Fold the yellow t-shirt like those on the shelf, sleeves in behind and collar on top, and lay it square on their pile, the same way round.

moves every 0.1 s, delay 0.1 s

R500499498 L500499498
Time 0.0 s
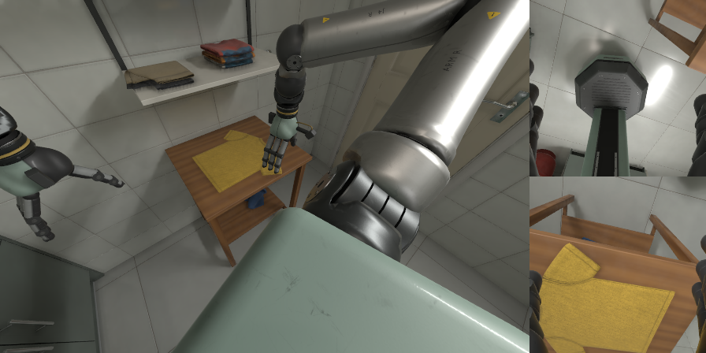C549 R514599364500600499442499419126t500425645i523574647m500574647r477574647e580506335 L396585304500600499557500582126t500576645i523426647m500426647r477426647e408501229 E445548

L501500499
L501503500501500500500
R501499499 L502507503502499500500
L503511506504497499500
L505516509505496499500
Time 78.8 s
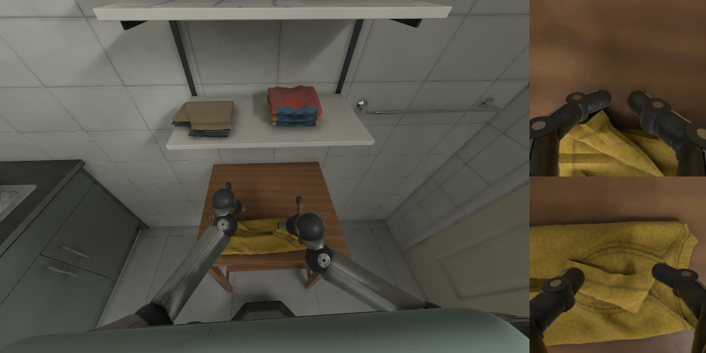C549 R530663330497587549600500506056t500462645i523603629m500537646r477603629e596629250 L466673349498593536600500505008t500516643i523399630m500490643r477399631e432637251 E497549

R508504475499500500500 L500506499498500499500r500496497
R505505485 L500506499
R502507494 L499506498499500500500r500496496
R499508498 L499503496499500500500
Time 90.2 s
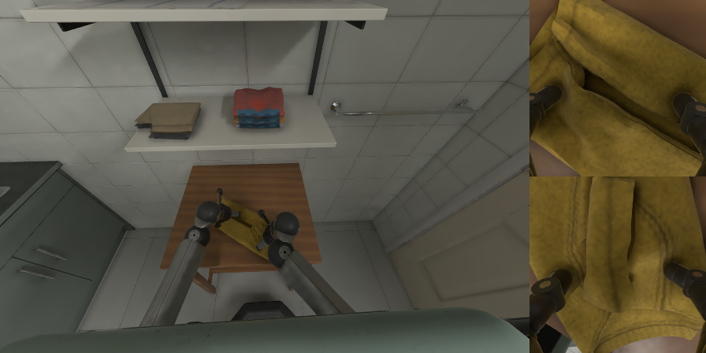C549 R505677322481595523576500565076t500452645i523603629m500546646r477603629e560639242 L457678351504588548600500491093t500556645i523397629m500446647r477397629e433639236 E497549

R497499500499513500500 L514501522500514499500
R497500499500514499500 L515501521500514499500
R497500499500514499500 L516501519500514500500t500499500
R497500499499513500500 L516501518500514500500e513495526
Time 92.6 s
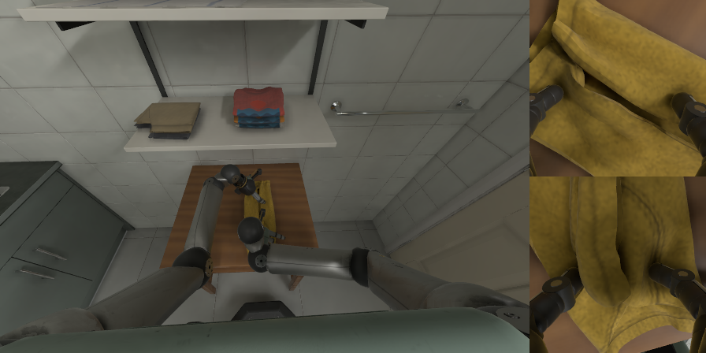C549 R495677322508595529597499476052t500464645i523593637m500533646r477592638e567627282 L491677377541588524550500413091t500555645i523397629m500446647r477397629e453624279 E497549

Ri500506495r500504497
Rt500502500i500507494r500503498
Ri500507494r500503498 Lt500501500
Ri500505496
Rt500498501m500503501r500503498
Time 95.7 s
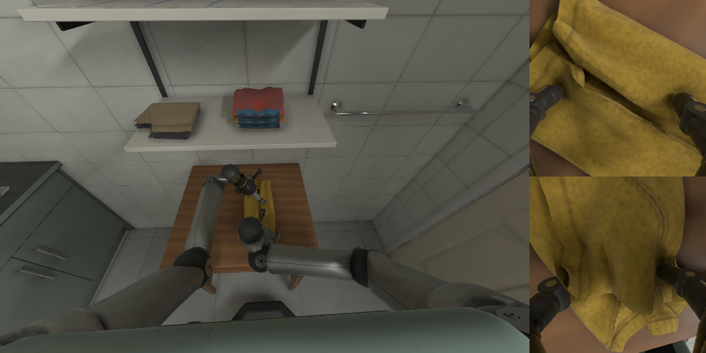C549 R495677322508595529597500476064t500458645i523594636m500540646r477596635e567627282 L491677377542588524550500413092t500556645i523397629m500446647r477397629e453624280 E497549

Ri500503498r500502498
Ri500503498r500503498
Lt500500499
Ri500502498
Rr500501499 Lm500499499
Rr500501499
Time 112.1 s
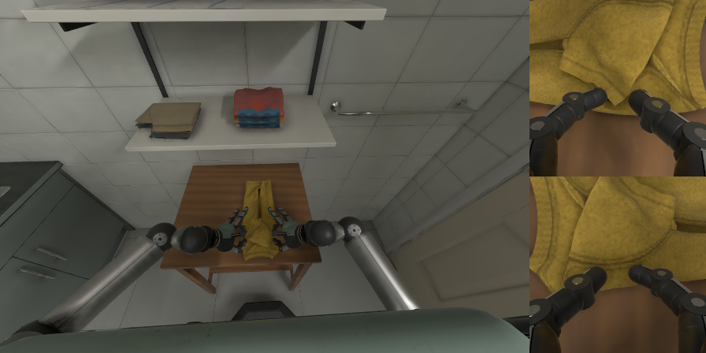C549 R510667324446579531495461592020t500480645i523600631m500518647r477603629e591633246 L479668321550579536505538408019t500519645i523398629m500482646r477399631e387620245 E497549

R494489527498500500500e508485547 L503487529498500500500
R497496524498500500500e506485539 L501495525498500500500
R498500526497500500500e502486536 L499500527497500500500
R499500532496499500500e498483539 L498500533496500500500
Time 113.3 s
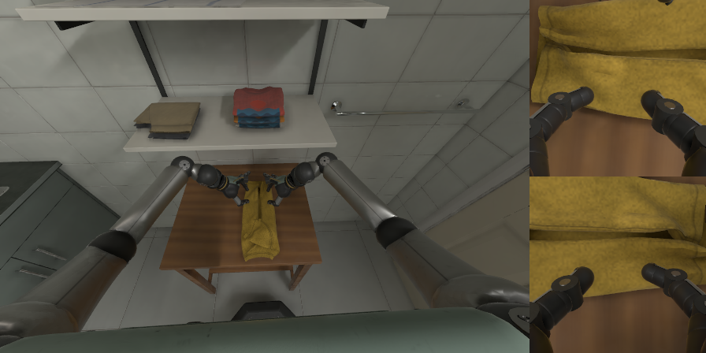C549 R506664368447583516494477597039t500471645i523600631m500528647r477603629e585610296 L478664366551583521505522403039t500529645i523398629m500472647r477399631e407610287 E497549

R500499512 L499499512
hold
hold
hold
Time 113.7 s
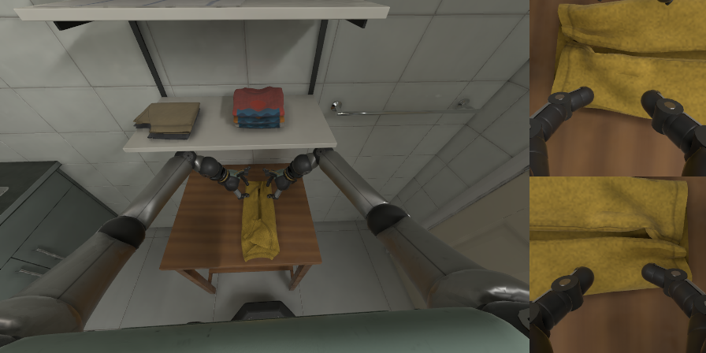C549 R505665374447584514494480598039t500471645i523600631m500528647r477603629e580606301 L478665373551584519505520402039t500529645i523398629m500472647r477399631e411606292 E497549

hold
hold
B503500500
B512499499
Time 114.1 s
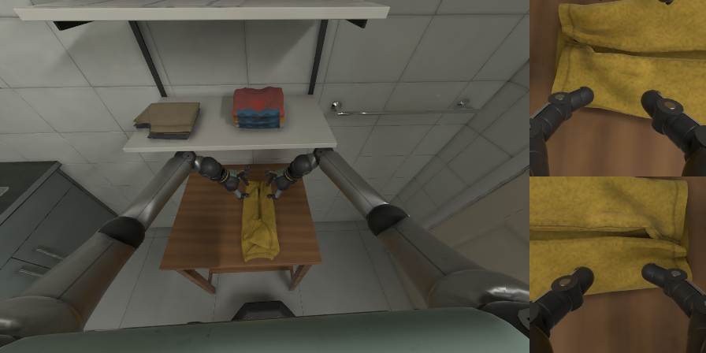C549 R505665374447584514495480598039t500471645i523600631m500528647r477603629e580607301 L478665373551584520505520402039t500529645i523398629m500472647r477399631e410607291 E497549

B523499498
B528498498
R499499506 L500502503499500500500 B524499499
R499501497 L499499498500500500500 B499500500
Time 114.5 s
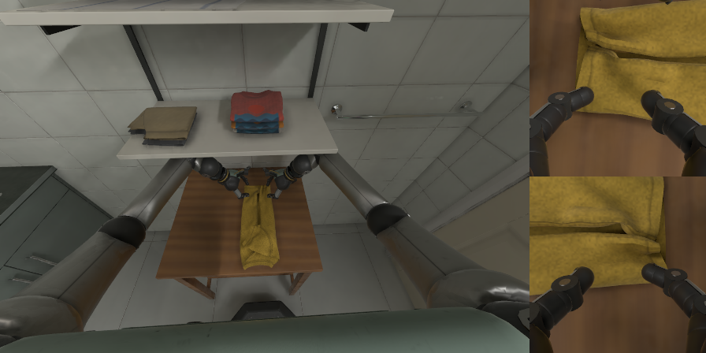C549 R505665374447584514495480598039t500471645i523600631m500528647r477603629e580606299 L477666372551584519505519402039t500529645i523398629m500472647r477399631e410606290 E497549

hold
hold
hold
hold
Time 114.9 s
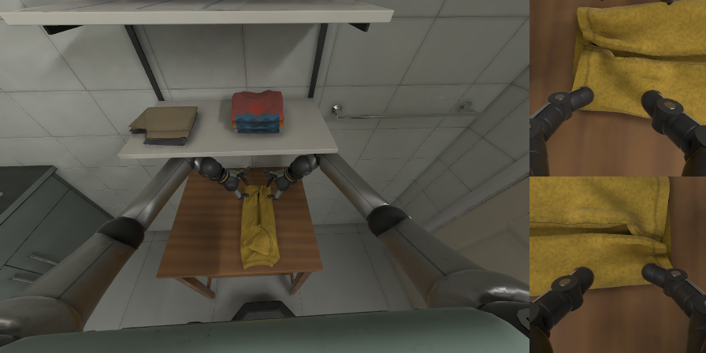C549 R506664374447584515494480598039t500471645i523600631m500528647r477603629e581607302 L478664373551584520505520402039t500529645i523398629m500472647r477399631e410607293 E497549

hold
hold
R501498497
hold
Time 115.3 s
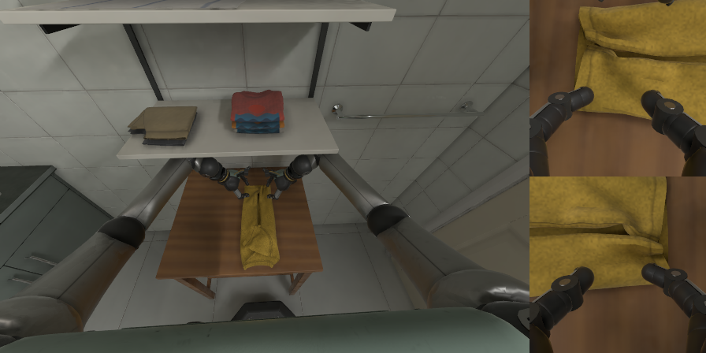C549 R506665374447584514494480598039t500471645i523600631m500528647r477603629e580607301 L478665373551584520505520402039t500529645i523398629m500472647r477399631e411606292 E497549

hold
hold
hold
hold
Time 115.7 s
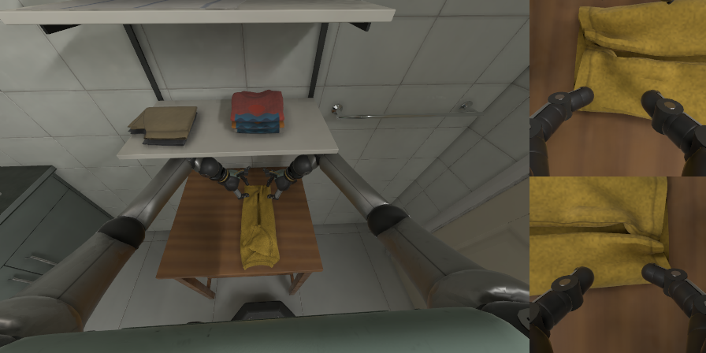C549 R506665374447584514495480598039t500471645i523600631m500528647r477603629e581607301 L478665373551584520505520402039t500529645i523398629m500472647r477399631e410606292 E497549

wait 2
R499510502496500500500 L498511502496500500500
R498520505492499500500 L496521505492499499500
R498519508491499499500 L497521507491499499500
R499512509491500499500 L499514507491500500500
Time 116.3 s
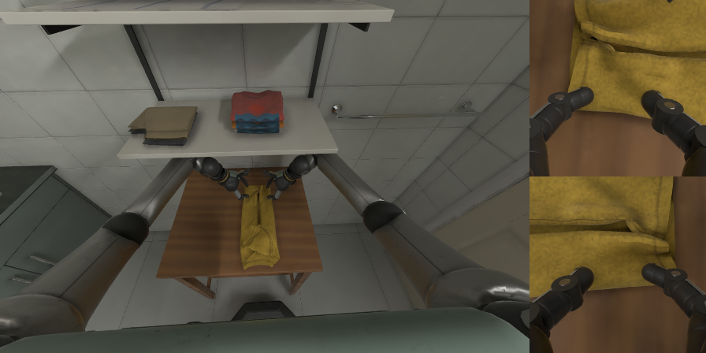C549 R505669376447584509494486599039t500471645i523600631m500528647r477603629e576605305 L477669374551584515506514401039t500529645i523398629m500472647r477399631e414605295 E497549

R499508508491500499500 L501510506491500500500
R500506506493500499500 L500508504493500500500
R501504502496500499500 L500506501496500500500
R501504499 L500505499
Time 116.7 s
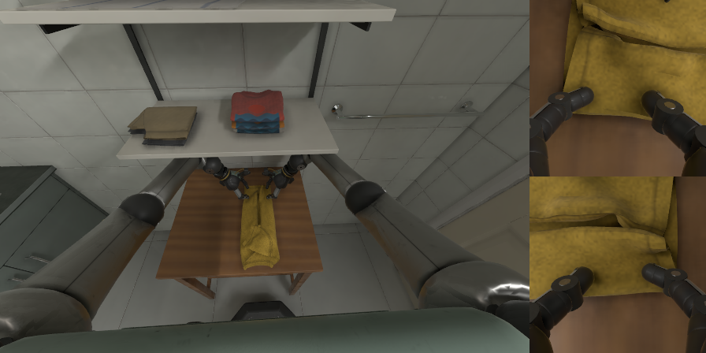C549 R505674379448585498494498600039t500471645i523600631m500528647r477603629e563594313 L476675377552585504506501400039t500529645i523398629m500472647r477399631e424596304 E497549

R501505497 L500505497
R501505497 L500504498
L500502498
hold
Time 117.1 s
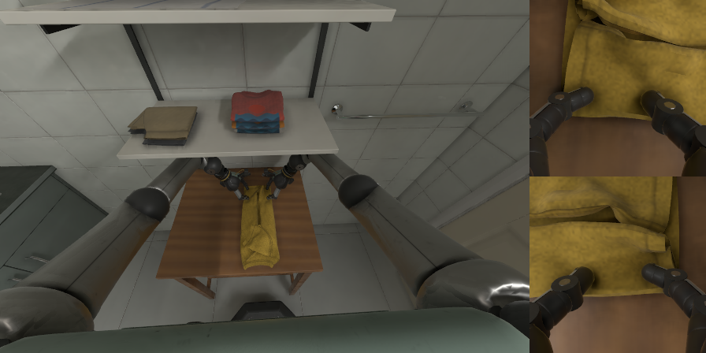C549 R505676380448585497494500600039t500471645i523600631m500528646r477603629e559592315 L476677377552585503506500400039t500529645i523398629m500472646r477399631e427594306 E497549

Lt500501500
hold
Rt500501500i500502498 Lt500499500m500501501r500498498
R501501496t500504500m500496500 L500500497t500495500m500504500
R501501495t500505500 L500500495m500505500
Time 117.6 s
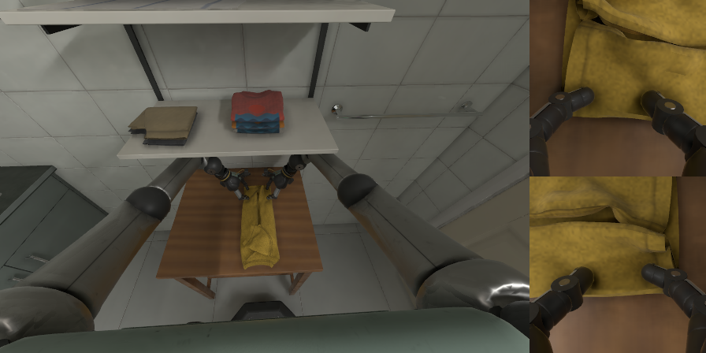C549 R505676380448585497494500600039t500471645i523600632m500527646r477603629e559591315 L476677378552585503506500400038t500529645i523398629m500473647r477399631e427594306 E497549

R501502494 L500501494t500495500m500505500r500498498
R501501493t500505500m500496500 L500501494t500495500m500505500
R501501494m500496500 L500501495t500495500m500505500
R500502494t500504500m500496500 L500501495t500495500m500505500
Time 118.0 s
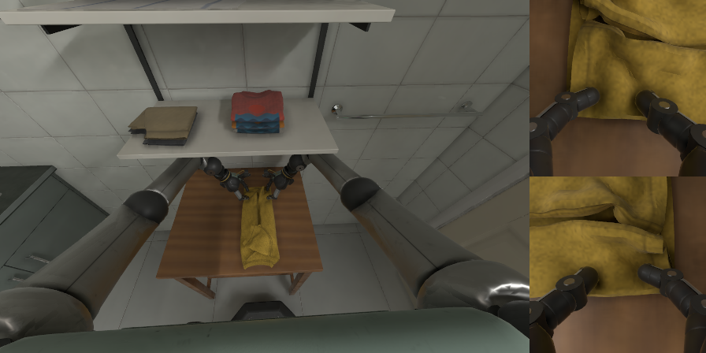C549 R505676379448585497494500600031t500475645i523599632m500524646r477603629e561593314 L476678376552585503506500400028t500523645i523398629m500478647r477400631e426596305 E497549

R500501494t500504500m500496500 L500501495t500495500m500505500
R501501494t500504500m500496500 L501501494t500495500m500505500
R501501494t500504500m500496500 L500501494t500495500m500505500
R501501494t500504500m500496500 L500501495t500495500m500506500
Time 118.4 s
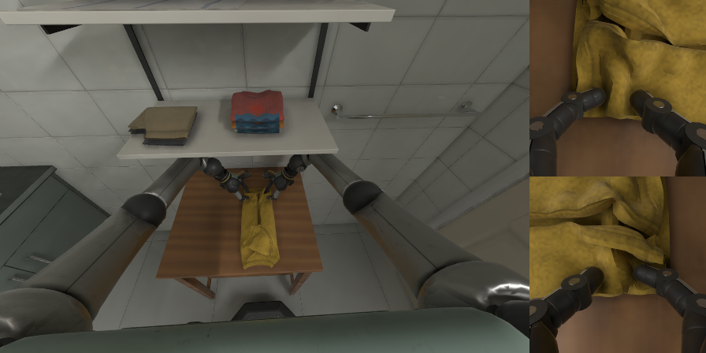C549 R505676378448585497494500600023t500480644i523599632m500520646r477603629e563595313 L477677375552585503506500400018t500518645i523398629m500483647r477400631e424597304 E497549

R500501494m500496500 L500501495t500496500m500506500
R500501494t500503501m500496500 L500501494t500495500m500506500
R500501494502500500500t500503501m500496500 L500501495502500500500t500495500m500506499
R500501495505500501500t500503501m500495500 L500501495505500500500m500507499
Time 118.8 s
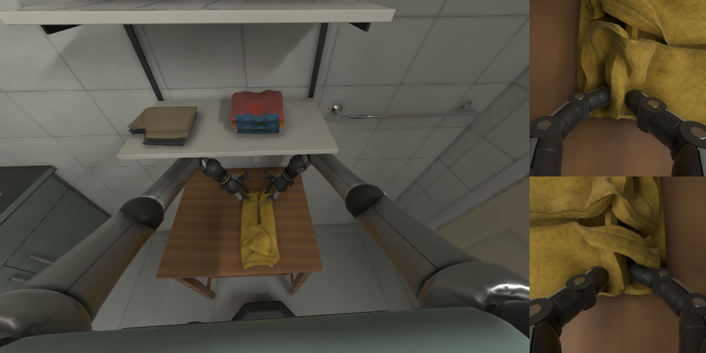C549 R505676376448585497494499600015t500484644i523599632m500517646r477603629e565597311 L477677374552585504506501400009t500514645i523398629m500487647r477400631e422599302 E497549

R501501495506500501500t500504500m500495500 L500501495506500500500t500495500m500507499
R500501495506500500500t500504500m500495500 L500500495506500501500t500495500
R500501496505501500500t500504501m500494500 L500501497505500501500t500495500m500503499
Rt500504500m500494499 L500501498t500491496m500517492r500499499
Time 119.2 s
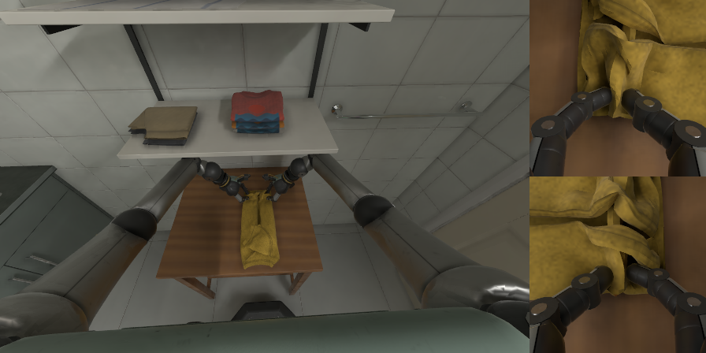C549 R505676375448585504494491599009t500488645i523599632m500514647r477603629e571603307 L477677373552585511506509401005t500511645i523398629m500488648r477400631e417604297 E497549

Rt500504500m500493499 Lt500481490i500503503m500533481r500501501
Rt500505500m500492499 Lt500472482i500507505m500545467r500504503
Rt500505498m500490496 Lt500472482i500508506m500545467r500506505
R500502499500500500500t500517492i500500499m500473486r500496503 Li500506505r500507505
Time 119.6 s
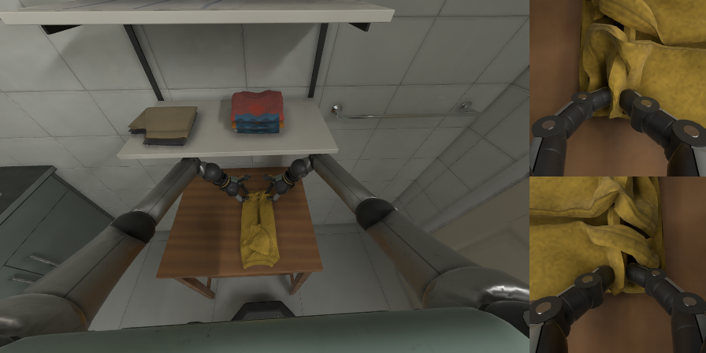C549 R505676375447585506494490599006t500489646i523599632m500513648r477603629e573605305 L477677373552585512506510401002t500509644i523402633m500489648r477403634e416606296 E497549

Rt500527484i500497502m500459473r500494505 Li500507505r500506505
Rt500530481i500495504m500456468r500494505 Lt500473483r500506504
Ri500495504r500494505 Li500507504r500506504
Rt500529482i500497502r500494505 Li500507504
